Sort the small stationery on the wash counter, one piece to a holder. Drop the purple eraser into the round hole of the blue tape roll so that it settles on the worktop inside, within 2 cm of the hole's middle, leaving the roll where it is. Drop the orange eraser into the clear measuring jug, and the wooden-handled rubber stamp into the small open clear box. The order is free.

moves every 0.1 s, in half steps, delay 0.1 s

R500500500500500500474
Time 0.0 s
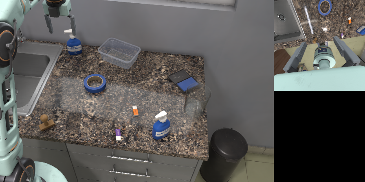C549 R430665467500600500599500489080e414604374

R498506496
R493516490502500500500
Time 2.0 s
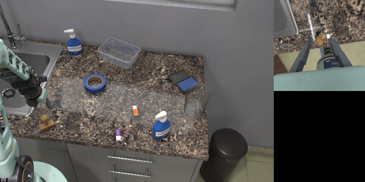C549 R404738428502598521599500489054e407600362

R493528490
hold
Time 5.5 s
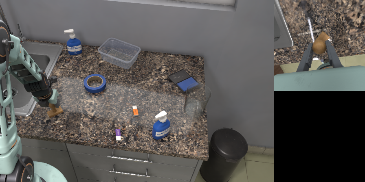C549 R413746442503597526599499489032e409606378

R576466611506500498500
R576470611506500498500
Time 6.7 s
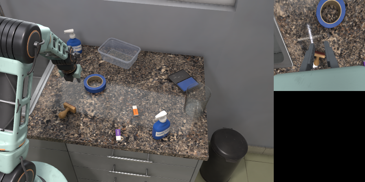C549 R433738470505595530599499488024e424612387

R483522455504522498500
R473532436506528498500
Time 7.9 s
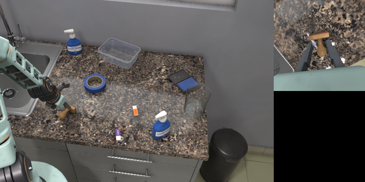C549 R423754447521591535586500449036e390614390

hold
R502516498
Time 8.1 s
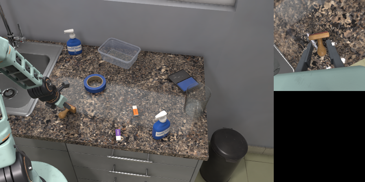C549 R423755447521591535586500449036e390614390

R502530498
R502546498
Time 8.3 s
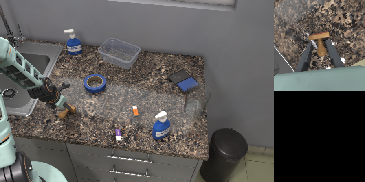C549 R423756447521591535586500449036e390615391

R500548500
R498542498
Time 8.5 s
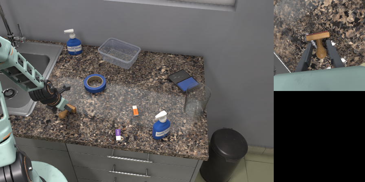C549 R423761447521591535586500449036e389619396

R500532500500498500473
R500520500
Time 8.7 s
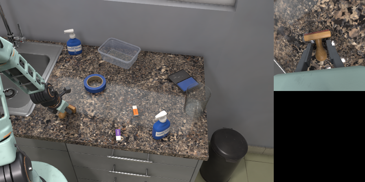C549 R423764447521591535586500449036e388621399

R500512500
hold
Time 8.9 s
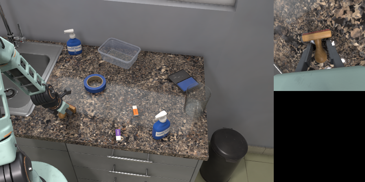C549 R423765447521592535586500449036e388622400

hold
hold
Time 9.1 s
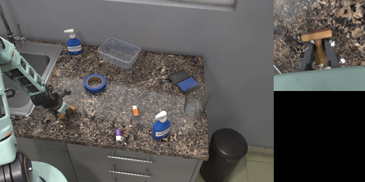C549 R423766447521591535586500450019e388622400

hold
hold
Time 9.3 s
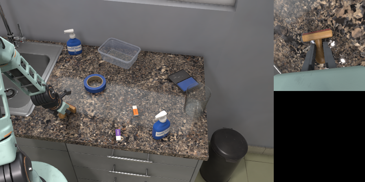C549 R423766447521591535586500450018e388622400

hold
R502488502
R505474508
R518458531502498500500
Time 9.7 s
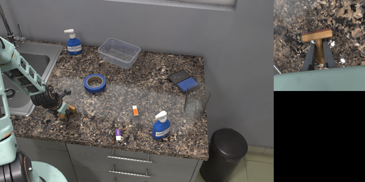C549 R423766447521592535586500450018e388622400

R534450558502494500500
R550450587502492500500
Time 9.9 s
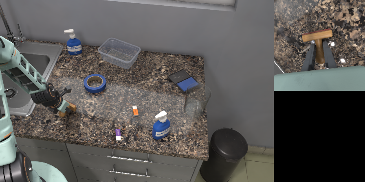C549 R424761450520591535587500450018e392619397

R562452606502490500500
R567456615504490500500
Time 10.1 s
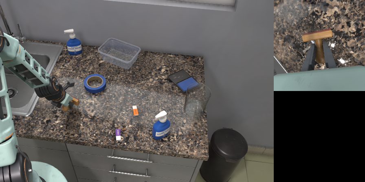C549 R428758455520591536588500452018e396618397

R567458617504490500500
R567464617504490500500
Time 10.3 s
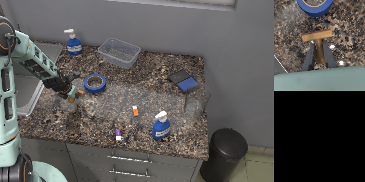C549 R433754465519591537589500454018e404618398

R567466619504490500500
R569470619504490498500e594536527
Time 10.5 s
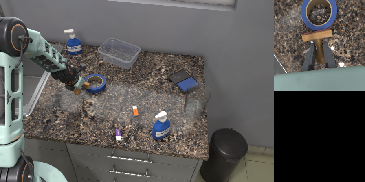C549 R441751478517591538591500458018e416621401

R569470619504490498500e590542529
R569472619504490498500e585550532
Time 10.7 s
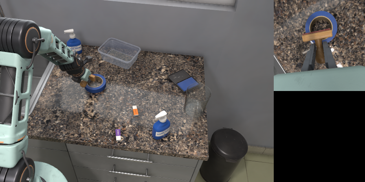C549 R445749486517590539592500460018e420622402

R569474619504490500500e577558536
R567476619504490500500e571566539
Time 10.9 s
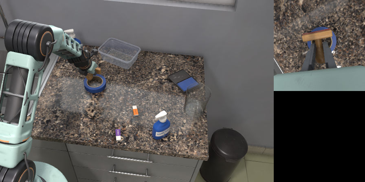C549 R453746498516590541593500463018e431629406

R569478619504490500500
R569480621504490498500
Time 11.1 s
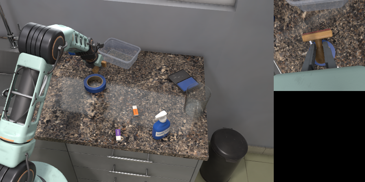C549 R457744506515590542594500465018e434632408

R569482621504490498500
R565486620504490498500
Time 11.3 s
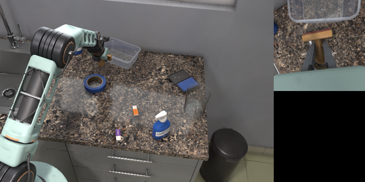C549 R463743517514589543595500468018e440639412

R563490616504490498500
R556496602504490498500
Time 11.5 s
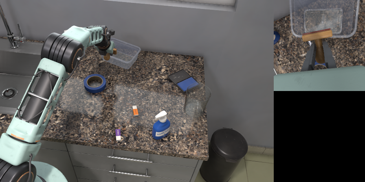C549 R469741527513589544596500471018e444648417

R549502589504490498500
R533508564504492498500
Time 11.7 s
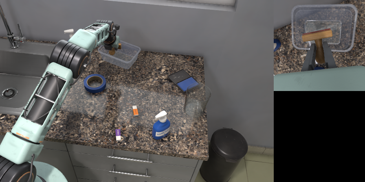C549 R475741537513589545597500474018e446660422

R521512541504494498500
R510508521504496500500
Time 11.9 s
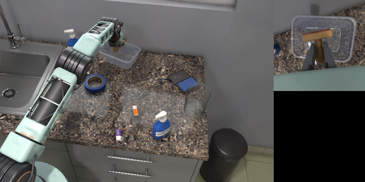C549 R479742544511588546597499477018e447675427

hold
R500500502
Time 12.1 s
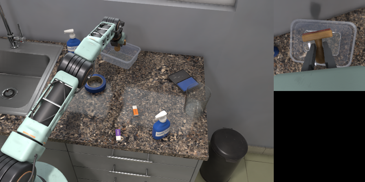C549 R480743545511588547598499478018e447677427

hold
hold
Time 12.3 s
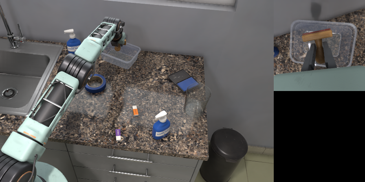C549 R480743546511587547598500478018e447678427

R500516500
R500534500498500500500
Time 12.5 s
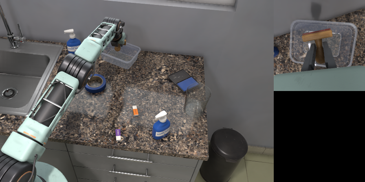C549 R480743546511587547598500478018e447678427

R500554498
R500560500
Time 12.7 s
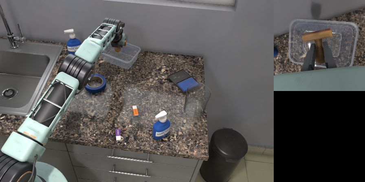C549 R480745546511588547598500478018e447680428

R500558498
R500550500
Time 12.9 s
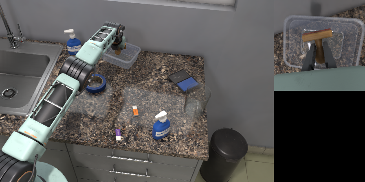C549 R480751546511588546598500478018e447683428

R498540498
R498528500500500500514
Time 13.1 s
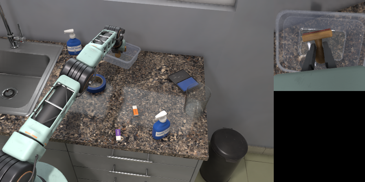C549 R480757546511588546598500478018e447686429

R500516498
R500510500
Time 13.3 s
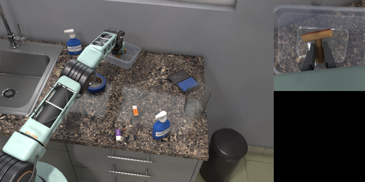C549 R480758546511588546598499478018e447687429

hold
hold
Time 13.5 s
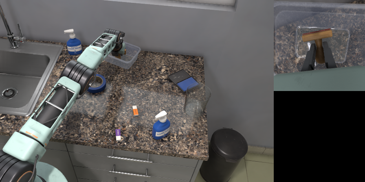C549 R480760546511588546598499478023e447688429

hold
hold
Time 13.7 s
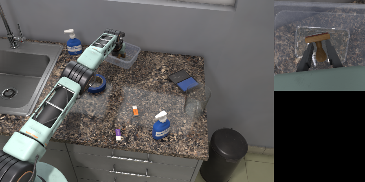C549 R480760546511588546598500478033e446688429

hold
hold
R500486498
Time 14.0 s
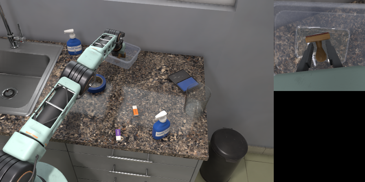C549 R480760546511588546598500478033e446688429

R500470498
R500442498
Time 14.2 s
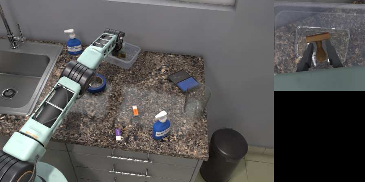C549 R480759546511588546598500478033e446688429

R500424496
R501420484498498500500
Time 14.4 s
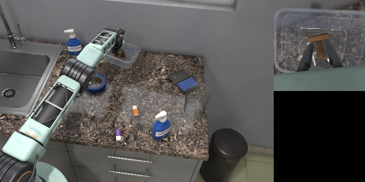C549 R480752546511588546598499478033e447683428

R501432464496496498497
R503450432492494499500
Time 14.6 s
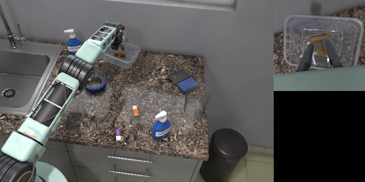C549 R480747544511588546598499479033e447680428

R505466401488494499500
R505478377486494501500e537368425
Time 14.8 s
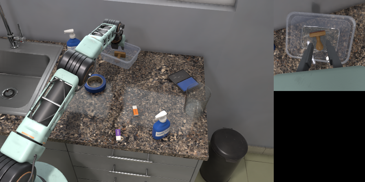C549 R480743536510590543598498481030e450664422

R506488365486492501500
R506498359486490501500
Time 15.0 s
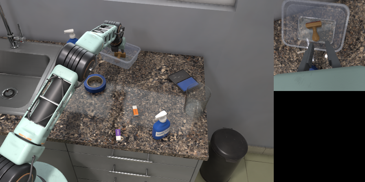C549 R481741525509591540599497483030e453653415

R506504357484490499500
R506508359484492499500
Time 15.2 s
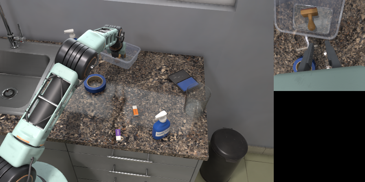C549 R481741513508593536599497486030e455645408

R506510359484492501500
R506512359484492501500
